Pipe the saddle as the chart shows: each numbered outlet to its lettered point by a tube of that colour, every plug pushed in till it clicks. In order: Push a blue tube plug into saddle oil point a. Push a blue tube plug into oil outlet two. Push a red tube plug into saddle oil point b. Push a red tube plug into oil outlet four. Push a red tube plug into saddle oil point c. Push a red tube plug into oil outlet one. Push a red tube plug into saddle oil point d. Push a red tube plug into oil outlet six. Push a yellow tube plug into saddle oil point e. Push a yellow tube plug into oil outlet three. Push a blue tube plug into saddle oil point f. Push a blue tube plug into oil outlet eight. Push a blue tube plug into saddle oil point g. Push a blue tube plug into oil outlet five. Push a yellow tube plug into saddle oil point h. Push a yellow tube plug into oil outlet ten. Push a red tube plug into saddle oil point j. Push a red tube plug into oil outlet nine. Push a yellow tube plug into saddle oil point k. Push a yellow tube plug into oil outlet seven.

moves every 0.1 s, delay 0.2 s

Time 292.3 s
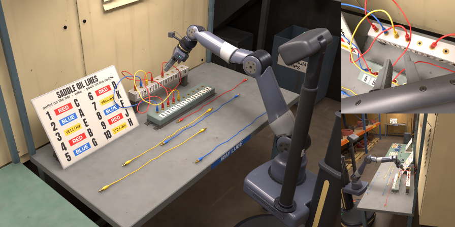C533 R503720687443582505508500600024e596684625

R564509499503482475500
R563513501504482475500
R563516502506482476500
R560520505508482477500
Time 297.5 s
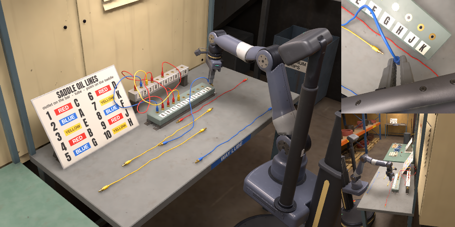C533 R551741692484599498485499599010e609677624

R451506489503521529500
R462515495504518524500
R474522501504514518500
R487520504503509510500
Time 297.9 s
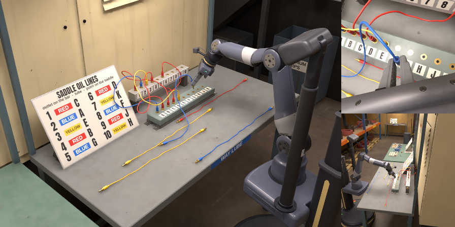C533 R529741686444582509516500599010e613673615

R495515504501504504500
R499507502
hold
hold
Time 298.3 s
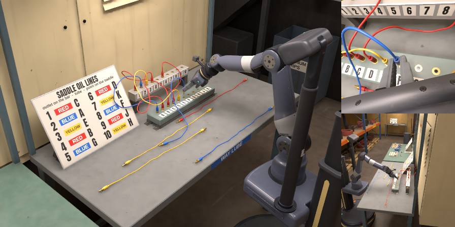C533 R521748687432571521530500595010e611673615

hold
hold
hold
R501506499
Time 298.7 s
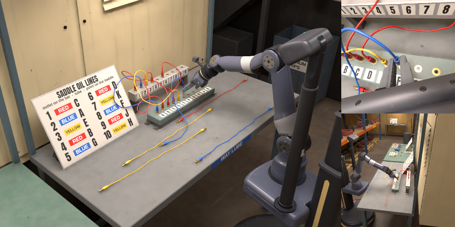C533 R521749687432571521530500595010e611674615

R501512499
R501512500
R501508500
R501508500
